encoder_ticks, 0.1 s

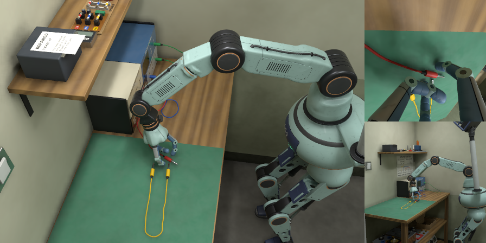R joints 3 59 67 15 63 -148, 550 29 12, -24 23 -94, -69 64 34, 46, tips 0 29 102, 28 15 147, -28 15 147. Torso joints 278. Base. Camera 537 906 1211, -4 -66 -75, -100 9 -2
2078,2718,2805,2216,2762,363,46,0,29,102,28,15,147,-28,15,147,278,0,0,2048

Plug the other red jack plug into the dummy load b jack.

2078,2718,2805,2216,2762,363,28,0,29,102,13,7,146,-14,8,147,278,0,0,2048
